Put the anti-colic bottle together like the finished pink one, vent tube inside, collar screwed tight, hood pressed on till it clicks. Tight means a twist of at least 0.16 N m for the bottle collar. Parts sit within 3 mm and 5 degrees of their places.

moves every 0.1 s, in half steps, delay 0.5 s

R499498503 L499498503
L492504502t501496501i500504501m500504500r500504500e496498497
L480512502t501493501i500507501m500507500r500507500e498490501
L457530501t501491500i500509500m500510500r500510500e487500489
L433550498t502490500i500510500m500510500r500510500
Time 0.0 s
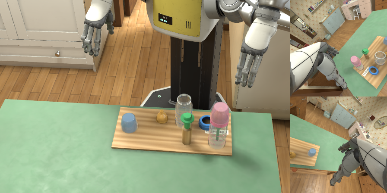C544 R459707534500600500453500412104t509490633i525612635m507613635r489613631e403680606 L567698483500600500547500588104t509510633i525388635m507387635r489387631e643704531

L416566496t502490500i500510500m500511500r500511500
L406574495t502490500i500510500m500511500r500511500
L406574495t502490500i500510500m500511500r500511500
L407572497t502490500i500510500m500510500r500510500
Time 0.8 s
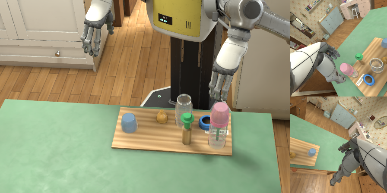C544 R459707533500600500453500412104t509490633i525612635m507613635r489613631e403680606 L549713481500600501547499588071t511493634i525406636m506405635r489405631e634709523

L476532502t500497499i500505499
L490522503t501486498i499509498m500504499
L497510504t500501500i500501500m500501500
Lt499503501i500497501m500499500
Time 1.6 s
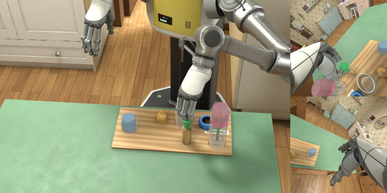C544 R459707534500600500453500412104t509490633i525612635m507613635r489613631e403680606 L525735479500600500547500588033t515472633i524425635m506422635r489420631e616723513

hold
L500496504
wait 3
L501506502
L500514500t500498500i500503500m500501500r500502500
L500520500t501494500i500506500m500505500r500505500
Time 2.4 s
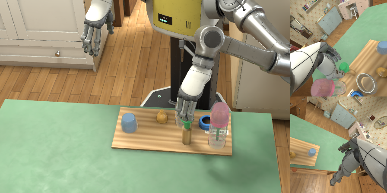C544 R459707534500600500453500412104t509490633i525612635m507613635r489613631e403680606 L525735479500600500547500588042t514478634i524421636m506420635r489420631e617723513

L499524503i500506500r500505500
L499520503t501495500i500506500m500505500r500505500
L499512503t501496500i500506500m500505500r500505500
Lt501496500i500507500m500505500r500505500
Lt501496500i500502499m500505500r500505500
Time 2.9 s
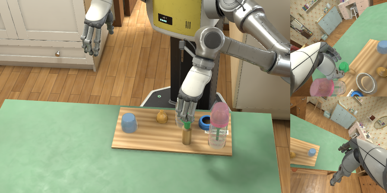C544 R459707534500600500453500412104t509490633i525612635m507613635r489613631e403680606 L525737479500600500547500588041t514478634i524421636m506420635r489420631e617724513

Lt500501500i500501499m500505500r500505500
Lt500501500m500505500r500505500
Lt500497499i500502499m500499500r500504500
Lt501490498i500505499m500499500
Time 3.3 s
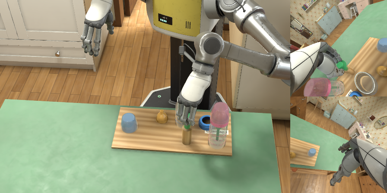C544 R459707534500600500453500412104t509490633i525612635m507613635r489613631e403680606 L525741479500600500547500588027t515471634i525429636m506427635r489427631e618727514

Lt502485496i499507498m500500499
Lt501485496i499510497m500503499
Lt501487497
L500490504t501487496i499510497
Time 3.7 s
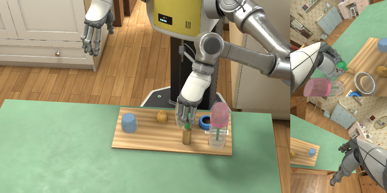C544 R459707534500600500453500412104t509490633i525612635m507613635r489613631e403680606 L525741479500600500547500588024t515471635i525430635m506433635r489433631e618727514

L500476504t501486496
L499452503t501487496
L499430503t501487496
L499410503t501487496
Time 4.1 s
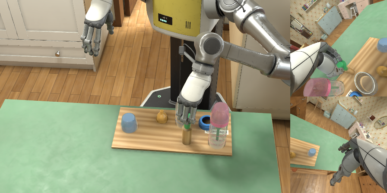C544 R459707534500600500453500412104t509490633i525612635m507613635r489613631e403680606 L525741479500600500547500588022t516468634i525429636m506431635r489436631e618727514

L499400510t501487496e475440491
L497408536499502498500t501487496e490428499
L497424561t501487496e505418509
L499446576t501487497e509428513
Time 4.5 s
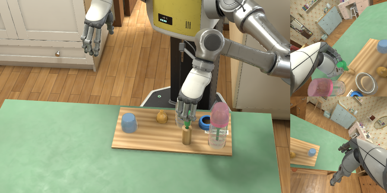C544 R459707533500600500453500412104t509490633i525612635m507613635r489613631e403680606 L525736479500600500547500588021t516467634i526429636m506431635r489436631e617724513

L498464579t501487497e506450511
L497480565t501487496e504468507
L498494549t501487496e508470510
L498506529t501487496e508484507
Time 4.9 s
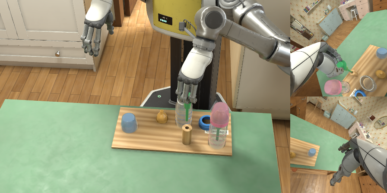C544 R459707533500600500453500412104t509490633i525612635m507613635r489613631e403680606 L524718482500600500548500588021t516467634i526429636m506431635r489436631e614712512

L498510513t501487496
L500506504t501487496
Lt501487496
Lt501487496
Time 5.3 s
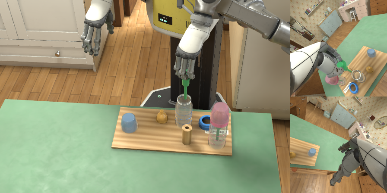C544 R459707534500600500453500412104t509490633i525612635m507613635r489613631e403680606 L524709497501600499548501588021t516467634i526429636m506431635r489436631e616699515

Lt501487496
L499500503t501487497
L500508504498500501500t501487497
L500520504496500500500t501487496
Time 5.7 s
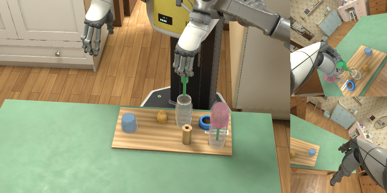C544 R459707534500600500453500412104t509490633i525612635m507613635r489613631e404680606 L524711500501600500548500588021t516467634i526429636m506431635r489436631e617697516

L500542504496500500500t501487496
L499562503t501487496
L499574503t501487496
L499574503t501487496
L499564503t501487496
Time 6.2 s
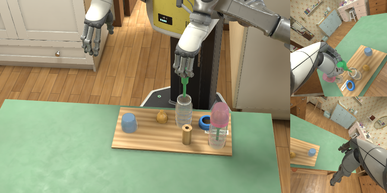C544 R459707534500600500453500412104t509490633i525612635m507613635r489613631e403680606 L524712501500600499548501588021t516467634i526429636m506431635r489436631e617698516

L500552504t501487496
L500540504t501487496
L499530503t501487496
L499520503t501487497
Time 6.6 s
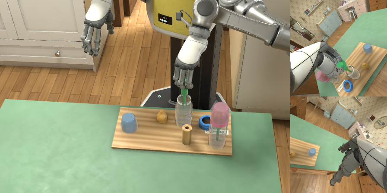C544 R459707534500600500453500412104t509490633i525612635m507613635r489613631e403680606 L524726501501600498548502588021t516467634i526429636m506431635r489436631e620704516

L499512503t501487497
L499504503500498500500t500492498i499506498m500500499r500497500
L501498502t499502499i499499499m500495500r500491500
L501494502t499508500i499494500m500492501r500489500
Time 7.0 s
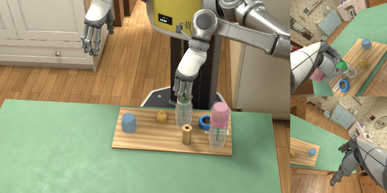C544 R459707534500600500453500412104t509490633i525612635m507613635r489613631e403680606 L524737501500600497548502588021t516467634i526429636m506431635r489436631e622710516

L499492503t498509501i499494500m500492501r500490500
hold
L499496503i500498500m500498500r500497500
Lt500501500
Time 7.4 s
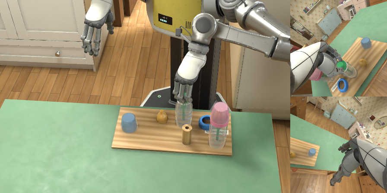C544 R459707534500600500453500412104t509490633i525612635m507613635r489613631e403680606 L524739501500600498547502588022t516467634i526429636m506430635r489434631e622712516

hold
L501496502
L499484503500498500500t499504500i500496500m500497500r500496500
L496476505500494500500t499507500i500493500m500494500r500493500
